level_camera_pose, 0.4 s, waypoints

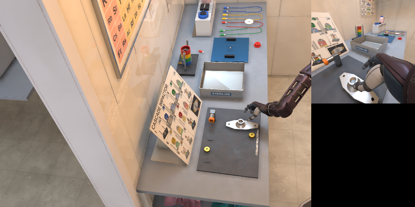R 256 1314 1073, -68 73 -6, -9 0 100, 27, tips 12 12 105, 13 67 105, 6 36 62, -8 34 55, -18 33 50. Base. Camera 2142, -11 73 67, 99 15 0
R564828518432573494491500600027t500500500i500500500m500500500r500500500l500500500 B500500500

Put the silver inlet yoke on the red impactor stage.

R557839517432573494491500600027m500500499l500500499
